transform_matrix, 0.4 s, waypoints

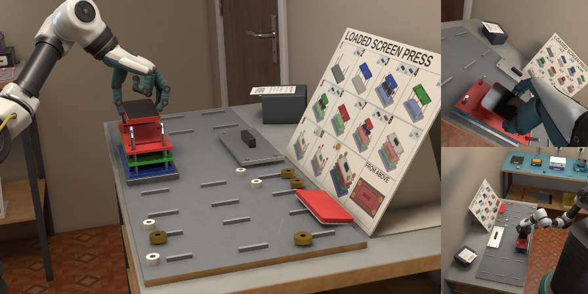R 379 -340 999, 0 0 -100, 77 -64 0, 61, tips 15 8 124, 24 84 125, 6 85 125, -10 43 56, -22 41 51. Base. Camera -539 -1249 1327, 75 58 -32, 59 -80 -7
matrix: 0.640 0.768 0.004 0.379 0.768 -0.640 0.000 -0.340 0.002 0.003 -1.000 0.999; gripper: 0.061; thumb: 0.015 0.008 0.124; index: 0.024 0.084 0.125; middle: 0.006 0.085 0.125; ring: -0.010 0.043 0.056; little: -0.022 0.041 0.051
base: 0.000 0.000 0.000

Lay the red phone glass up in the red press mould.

matrix: 0.641 0.767 0.001 0.374 0.767 -0.641 0.001 -0.341 0.001 0.000 -1.000 0.979; gripper: 0.046; thumb: 0.016 0.022 0.124; index: 0.023 0.075 0.125; middle: 0.006 0.079 0.124
